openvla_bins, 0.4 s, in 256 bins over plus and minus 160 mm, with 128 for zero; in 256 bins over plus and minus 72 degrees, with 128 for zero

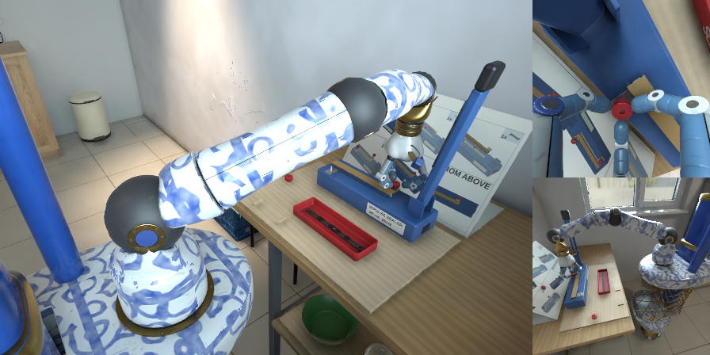R 330 18 916, 0 84 54, -87 -27 42, 28, tips 0 -23 133, 19 11 133, -19 11 132. Base. Camera 1355, -1 -84 -54

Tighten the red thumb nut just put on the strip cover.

128 128 128 128 128 128 19 128 135 125 120 123 124 135 124 125 128 128 128
